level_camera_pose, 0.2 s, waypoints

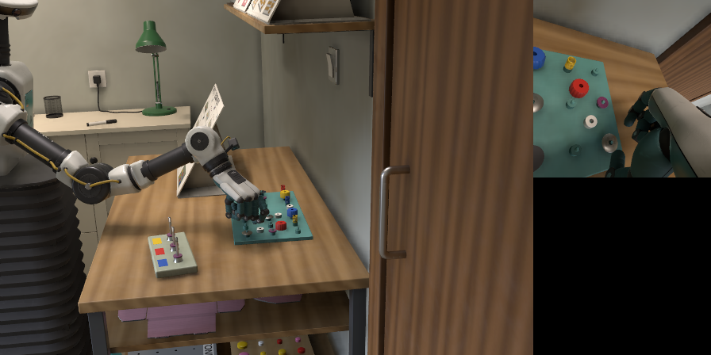R -66 550 1360, 0 100 0, 85 0 -52, 20, tips 17 23 106, 17 71 108, 6 43 74, -10 40 66, -22 39 60. Base. Camera 594, -1 30 95, 100 3 0
R483638590500600500585500448020t500500500i500500500m500500500r500500500l500500500 B500500500

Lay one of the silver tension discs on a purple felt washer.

R484642590500600500585500448020t500500501
